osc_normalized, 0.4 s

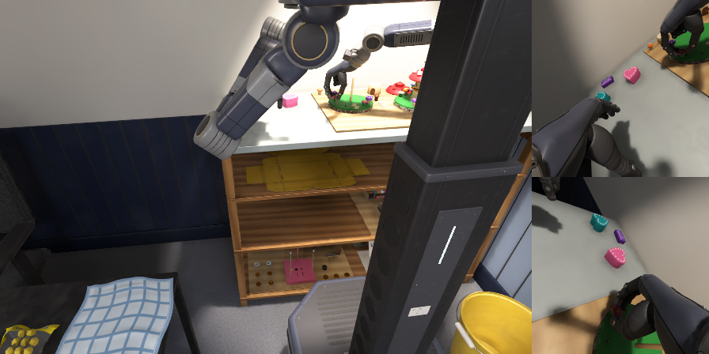R 539 -3 924, 0 0 -100, 78 63 0, 16, tips 15 31 124, 24 63 125, 6 63 125, -10 41 58, -22 41 52. L 407 234 975, 0 0 -100, -100 0 0, 96, tips 15 12 123, 21 -106 124, 4 -106 125, -13 -107 122, -28 -104 102. Base. Camera -532 367 1303, 83 -8 -55, -11 -99 -3

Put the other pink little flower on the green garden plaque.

[0.238, -0.061, 0.029, -0.001, -0.002, -0.034, 0.97, 0.003, 0.010, -0.003, -0.003, -0.015, -0.008, 0.003, -0.006, 0.000, -0.006, 0.007, -0.009, 0.000, 0.000, 0.000, 0.000, 0.000, 0.000, 0.000, 0.000, 0.000, -1.00, 0.000, 0.000, 0.000, 0.000, 0.000, 0.000, 0.000, 0.000, 0.000, 0.000, 0.000, 0.000, 0.000, 0.000, 0.000, 0.000, 0.000, 0.000]
